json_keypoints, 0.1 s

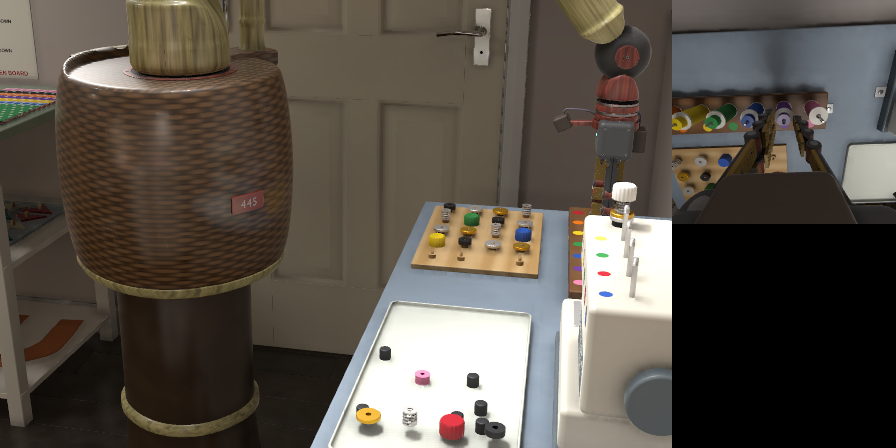R 557 452 102, 0 -1 -100, 57 -82 0, 29. Base. Camera 1300 -800 608, -70 63 -34, 67 74 -1
{"arm": {"points": [557.3, 452.9, 222.3, 543.1, 472.6, 102.2, 571.0, 431.9, 102.4]}, "base": [0.0, 0.0, 0.000]}

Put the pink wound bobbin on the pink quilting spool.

{"arm": {"points": [557.3, 452.8, 227.2, 543.0, 472.4, 107.1, 571.0, 431.7, 107.3]}, "base": [0.0, 0.2, 0.000]}
